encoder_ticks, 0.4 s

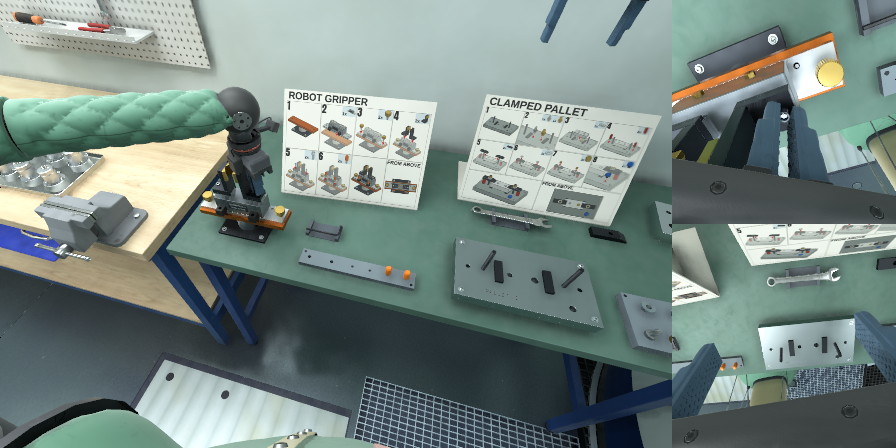R joints 99 49 -82 87 -85 105 -141, 860 -350 1328, 0 0 -100, 0 -100 0, 110. L joints 81 59 -93 117 81 -82 18, 677 289 1016, 0 0 -100, -65 -76 0, 8. Torso joints 801. Base. Head 8 49. Camera 141 12 1556, 64 10 -76, 15 -99 0
3169,2603,1119,3037,1077,3239,445,110,2973,2723,988,3376,2968,1112,2247,8,801,0,0,2048,2145,2609

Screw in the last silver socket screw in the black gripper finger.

3169,2603,1119,3037,1077,3239,445,110,2989,2723,968,3375,2974,1122,1694,0,801,0,0,2048,2144,2608
